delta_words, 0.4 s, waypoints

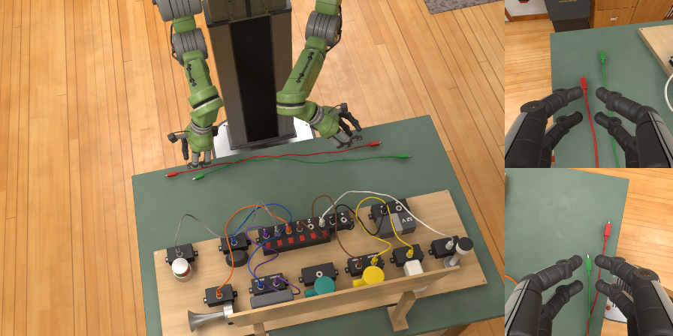R -279 1388 821, -28 95 -12, -39 0 92, 15, tips 18 -15 147, 18 15 146, -18 16 147, -18 -16 147. L 195 1420 902, 73 68 -3, -3 0 -100, 15, tips 18 16 147, 18 -15 147, -18 -15 147, -18 16 147. Base. Camera 1496, -7 87 49, 100 8 0

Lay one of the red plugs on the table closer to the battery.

R right 0 open 1t500500499i500500500m500499500r500500500 L right 54 down 44 away 6 tipaway 1 ccw 10 tipright 17 close 1t500499499i500500500m500499500r500500500 B500500500
